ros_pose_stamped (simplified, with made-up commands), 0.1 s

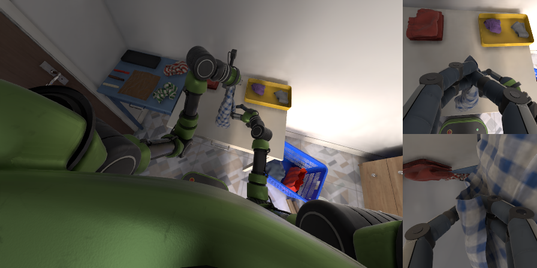R 571 -15 938, 38 86 -34, -92 40 0, 8, tips 0 -13 146, 12 12 147, -12 11 146. L 551 31 1161, 63 -12 -77, -11 -99 6, 0, tips 0 4 144, 12 0 146, -12 -3 147. Base. Camera 89 18 1610, 37 12 -92, 31 -95 0
right_pose: {position: {x: 0.5706, y: -0.0148, z: 0.9377}, orientation: {x: -0.448, y: 0.686, z: 0.315, w: 0.480}}
right_gripper: {position: 0.0079}
right_thumb: {thumb_x: 0.0000, thumb_y: -0.0132, thumb_z: 0.1457}
right_index: {index_x: 0.0115, index_y: 0.0123, index_z: 0.1465}
right_middle: {middle_x: -0.0115, middle_y: 0.0114, middle_z: 0.1463}
left_pose: {position: {x: 0.5512, y: 0.0307, z: 1.1608}, orientation: {x: 0.939, y: -0.043, z: 0.338, w: 0.046}}
left_gripper: {position: 0.0000}
left_thumb: {thumb_x: 0.0000, thumb_y: 0.0040, thumb_z: 0.1442}
left_index: {index_x: 0.0115, index_y: 0.0000, index_z: 0.1463}
left_middle: {middle_x: -0.0115, middle_y: -0.0035, middle_z: 0.1466}
base: {forward: 0.0000, left: 0.0000, turn_left: 0.000}

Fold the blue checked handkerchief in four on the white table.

right_pose: {position: {x: 0.5684, y: -0.0235, z: 0.9389}, orientation: {x: -0.448, y: 0.686, z: 0.315, w: 0.480}}
right_gripper: {position: 0.0211}
right_thumb: {thumb_x: 0.0000, thumb_y: -0.0199, thumb_z: 0.1457}
right_index: {index_x: 0.0115, index_y: 0.0190, index_z: 0.1465}
right_middle: {middle_x: -0.0115, middle_y: 0.0190, middle_z: 0.1468}
left_pose: {position: {x: 0.5510, y: 0.0306, z: 1.1609}, orientation: {x: 0.939, y: -0.043, z: 0.337, w: 0.046}}
left_gripper: {position: 0.0003}
left_thumb: {thumb_x: 0.0000, thumb_y: -0.0240, thumb_z: 0.1253}
left_index: {index_x: 0.0115, index_y: 0.0239, index_z: 0.1314}
left_middle: {middle_x: -0.0115, middle_y: 0.0208, middle_z: 0.1320}
